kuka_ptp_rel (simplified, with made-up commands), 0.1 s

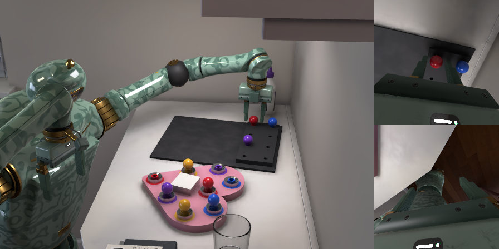R joints 155 48 -81 123 -91 133 -144, 370 -183 159, 0 0 -100, 0 -100 0, 110. L joints 146 62 -115 58 -127 129 49, 577 569 51, -1 0 -100, 98 22 -1, 44. Torso joints 101. Base. Camera 1093 -946 808, -41 80 -44, 89 46 -1

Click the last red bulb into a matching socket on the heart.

L: PTP_REL {A1 -0.13, A2 0.06, A3 0.05, A4 0.03, A5 0.06, A6 -0.14, A7 0.08}
